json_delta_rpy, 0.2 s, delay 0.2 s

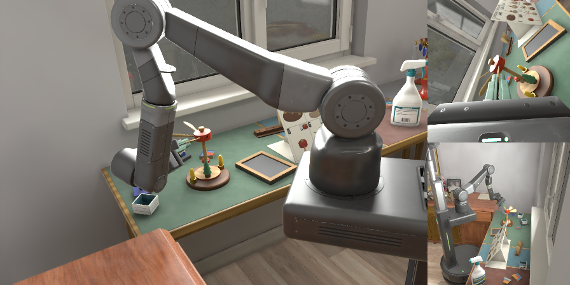R 507 -126 172, -19 -97 -18, -58 25 -77, 2. Base. Camera 30 753 645, 36 -83 -43, -93 -36 -9

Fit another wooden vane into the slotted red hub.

{"arm": {"position": {"x": 8.3, "y": -4.1, "z": 0.6}, "rotation": {"roll": 0.0, "pitch": 0.2, "yaw": -5.7}, "grip": 0.00}}
